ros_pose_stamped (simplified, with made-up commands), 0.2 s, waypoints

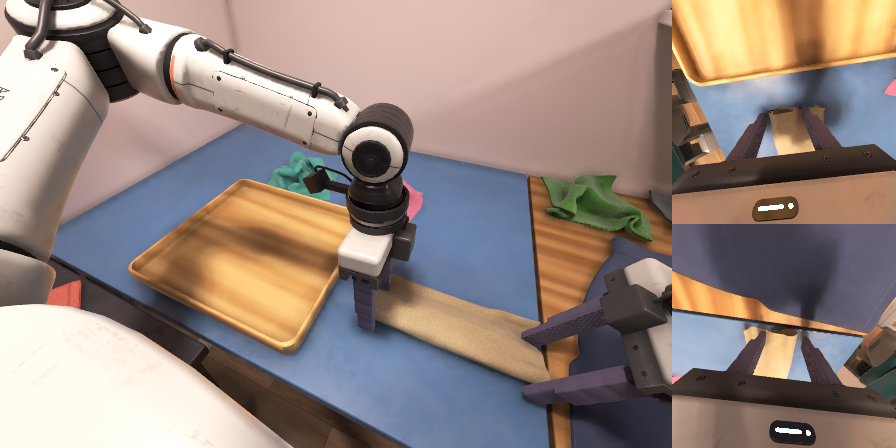R 403 -99 21, -4 34 -94, -99 -12 0, 66. L 378 121 18, 1 -9 -100, 99 13 0, 66. Base. Head 32 42. Camera 141 44 397, 63 39 -67, 53 -85 0
right_pose: {position: {x: 0.4033, y: -0.0991, z: 0.0211}, orientation: {x: -0.736, y: 0.654, z: 0.129, w: 0.117}}
right_gripper: {position: 0.0660}
left_pose: {position: {x: 0.3777, y: 0.1205, z: 0.0178}, orientation: {x: 0.660, y: 0.750, z: -0.030, w: 0.032}}
left_gripper: {position: 0.0664}
base: {forward: 0.0000, left: 0.0000, turn_left: 0.000}
head: {pan: 0.558, tilt: 0.733}

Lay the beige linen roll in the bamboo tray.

right_pose: {position: {x: 0.4027, y: -0.0983, z: 0.0171}, orientation: {x: -0.736, y: 0.654, z: 0.129, w: 0.117}}
left_pose: {position: {x: 0.3777, y: 0.1205, z: 0.0138}, orientation: {x: 0.660, y: 0.750, z: -0.029, w: 0.032}}
head: {pan: 0.561, tilt: 0.733}
